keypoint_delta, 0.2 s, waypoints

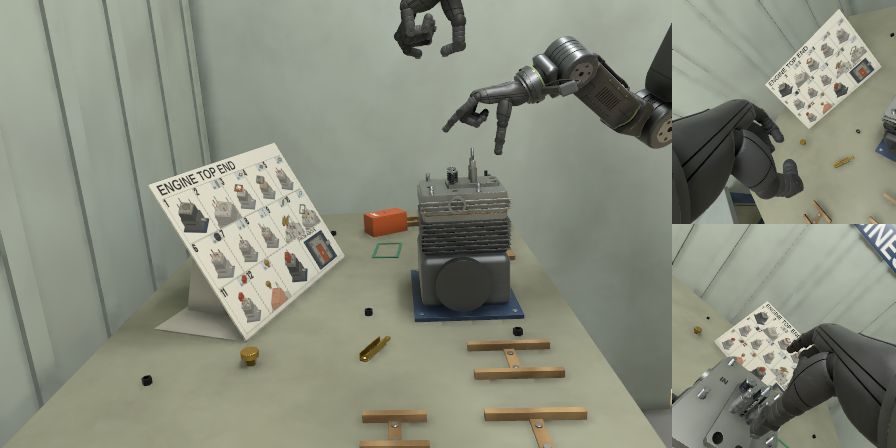R 223 156 1016, -46 89 -1, -89 -46 3, 60, tips 13 -10 103, 12 88 104, 5 37 62, -9 34 56, -17 32 50. L 122 16 791, 0 100 0, 90 0 -43, 14, tips 14 -21 91, 14 -58 91, 5 -37 63, -8 -33 56, -18 -33 50. Base. Camera 1184, -2 27 96, 100 8 0

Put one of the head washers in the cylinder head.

R502500518484492500514507499t500510498i500483489m500499501r500500500l500500500 L500500500504500498496500502t500501500i500500500m500500499r500500500l500500499 B500500500
